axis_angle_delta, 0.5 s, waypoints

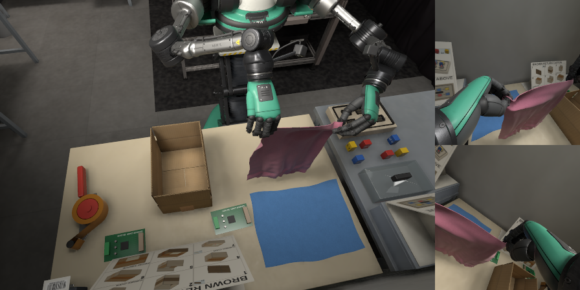R 627 -121 1179, 9 -1 -100, 100 0 9, 0, tips 14 58 117, 22 55 126, 4 52 124, -12 49 122, -28 51 110. L 629 96 1144, 6 -70 -71, -100 0 -8, 0, tips 15 -55 119, 21 -60 127, 3 -55 126, -13 -49 122, -27 -51 109. Base. Camera 964 -307 1711, -50 9 -86, 17 99 0

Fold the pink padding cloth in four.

right position: -1.4 -0.1 -3.1; rotation: -0.03 0.02 -1.00 0.5; thumb: 0.5 1.7 -1.2; index: -0.3 -2.2 -1.1; middle: 0.1 -0.8 -0.5; ring: 0.0 0.0 0.0; little: 0.0 0.1 0.0
left position: -1.5 0.1 -3.1; rotation: 0.02 0.04 1.00 0.5; thumb: 0.5 -2.1 -1.4; index: -0.1 2.7 -1.2; middle: 0.1 1.1 -0.6; ring: 0.0 0.0 0.0; little: 0.0 0.0 0.0
base: 0.0 0.0 0.0
